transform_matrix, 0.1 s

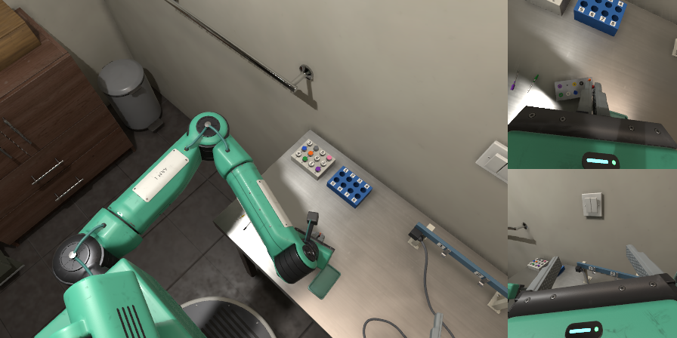R 500 -382 1150, 91 42 -7, 42 -90 12, 110. L 514 -39 892, 59 11 -80, 22 -98 2, 4. Camera 230 -184 1904, 28 37 -89, 70 -71 -8
right matrix: 0.016 0.424 0.905 0.500 0.135 -0.898 0.418 -0.382 0.991 0.116 -0.071 1.150; gripper: 0.110
left matrix: 0.775 0.215 0.594 0.514 0.185 -0.976 0.112 -0.039 0.604 0.023 -0.796 0.892; gripper: 0.004

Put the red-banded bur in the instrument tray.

right matrix: 0.015 0.424 0.906 0.500 0.136 -0.898 0.418 -0.382 0.991 0.117 -0.071 1.150
left matrix: 0.782 0.215 0.585 0.509 0.188 -0.976 0.108 -0.045 0.594 0.026 -0.804 0.895; gripper: 0.006
